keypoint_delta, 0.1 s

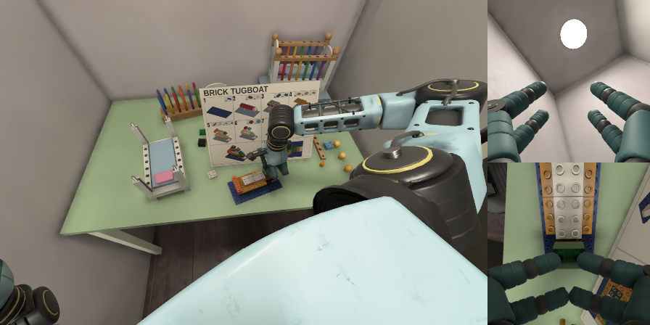R 96 564 337, 0 100 0, -37 0 93, 14, tips 19 -15 109, 19 15 110, -19 8 105, -19 -8 105. L -315 170 9, 15 -95 27, 81 27 52, 46, tips 19 31 131, 19 -32 131, -19 -31 131, -19 31 131. Base. Head -34 57. Camera 660, 0 84 54, 100 0 0

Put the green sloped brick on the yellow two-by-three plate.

R503501500493501514503500488t500506496i500490494m500500500r500500500 L500500500504501502497499498t500501499i500500500m500500500r500500500 B500500500
